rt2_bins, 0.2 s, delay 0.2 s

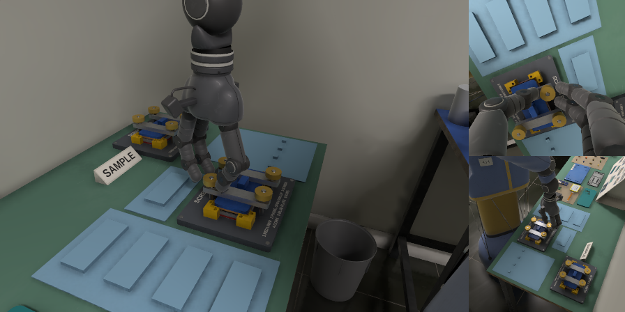R 507 153 870, 0 0 -100, 97 25 0, 29, tips 0 -26 177, 15 25 178, -15 25 178. Camera 114 341 1157, 75 -44 -50, -49 -87 4

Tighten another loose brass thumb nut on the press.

0 128 128 128 128 128 128 223 128 126 128 128 125 128 128 125 128
